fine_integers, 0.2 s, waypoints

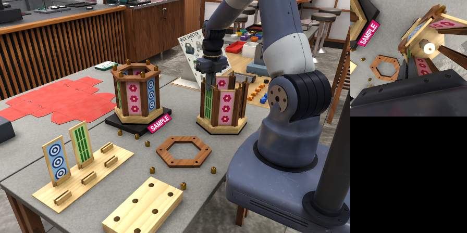R 413 -258 186, 1 0 -100, -47 -88 -1, 3. Base. Camera -20 666 628, 47 -73 -49, -84 -54 -1
41316,-25773,18600,-30455,7577,-212,339,0,0,0

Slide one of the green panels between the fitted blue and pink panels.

41323,-25815,17877,-30470,7616,-174,0,-4,-2,1
